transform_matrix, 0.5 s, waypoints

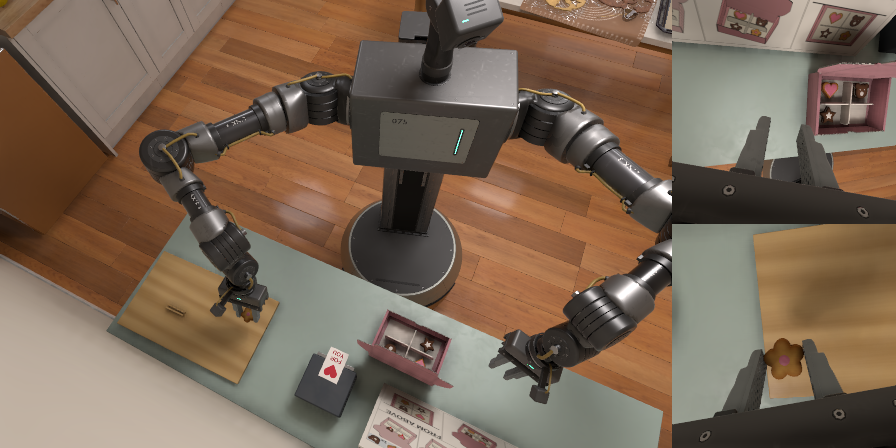R 551 -393 95, 32 -4 -94, -14 -99 0, 38. L 600 221 183, 16 -33 -93, -46 -86 22, 28. Base. Camera 768 -51 1181, -42 -13 -90, -16 98 -7
right matrix: 0.936 -0.137 0.325 0.551 -0.130 -0.991 -0.043 -0.393 0.328 -0.001 -0.945 0.095; gripper: 0.038
left matrix: 0.873 -0.462 0.156 0.600 -0.396 -0.859 -0.326 0.221 0.284 0.223 -0.932 0.183; gripper: 0.028
base: 0.000 0.000 0.000

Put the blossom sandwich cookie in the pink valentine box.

right matrix: 0.906 -0.288 0.311 0.532 -0.273 -0.958 -0.091 -0.198 0.324 -0.002 -0.946 0.108; gripper: 0.034
left matrix: 0.873 -0.462 0.156 0.600 -0.396 -0.858 -0.326 0.221 0.285 0.223 -0.932 0.183
